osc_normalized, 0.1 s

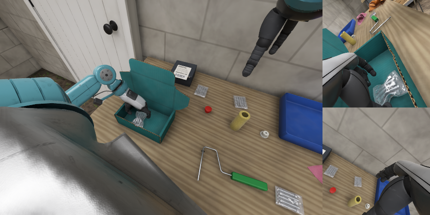R 450 81 379, 0 0 -100, 100 0 0, 96, tips 15 -12 123, 21 106 124, 4 106 125. L 291 358 39, 0 0 -100, -50 86 0, 45, tips 15 -6 120, 15 -89 122, 6 -43 74. Base. Head 44 54. Camera 113 51 557, 43 41 -81, 69 -72 0

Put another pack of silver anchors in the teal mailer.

[0.000, 0.000, 0.000, 0.000, 0.000, 0.000, -1.00, 0.000, 0.000, 0.000, 0.000, 0.000, 0.000, 0.000, 0.000, 0.000, 0.023, -0.039, 0.081, -0.095, -0.064, 0.071, 0.08, 0.000, 0.000, 0.000, 0.000, 0.007, -0.003, 0.000, 0.000, 0.000, 0.000, 0.000, 0.000, 0.000, 0.000]
